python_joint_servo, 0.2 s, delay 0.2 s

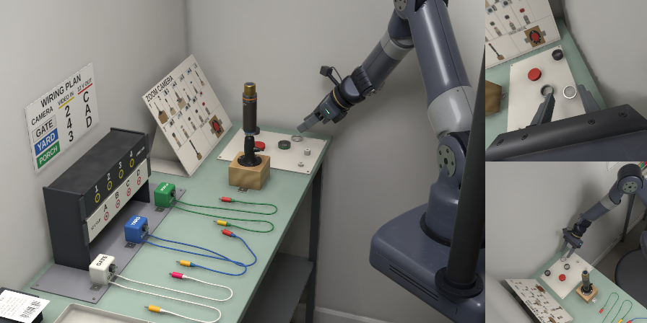R joints 19 50 89 79 33 65, 633 -66 55, 62 36 -70, 50 -87 -1, 48. Torso joints 406. Camera -671 1115 912, 70 -52 -49, -60 -80 0
arm.servo_j([0.325, 0.868, 1.549, 1.371, 0.583, 1.143])
arm.gripper.move(0.048)
torso.move(0.406)

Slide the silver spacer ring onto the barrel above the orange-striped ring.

arm.servo_j([0.299, 0.959, 1.488, 1.431, 0.562, 1.095])
